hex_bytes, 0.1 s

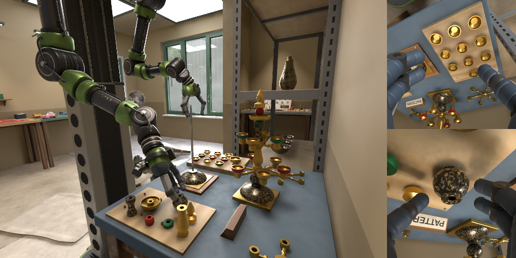R -51 284 484, 42 91 2, -6 0 100, 51, tips 0 -35 145, 12 33 147, -12 33 147. L 4 98 907, 10 98 -18, 87 0 48, 60, tips 0 39 145, 12 -38 146, -12 -38 146. Base. Camera 333, -1 19 98, 100 3 0

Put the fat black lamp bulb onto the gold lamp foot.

80F7FE819800800800B9080085A8008007A68008007A680080080080080080080085E800800800800800800800800800800800800
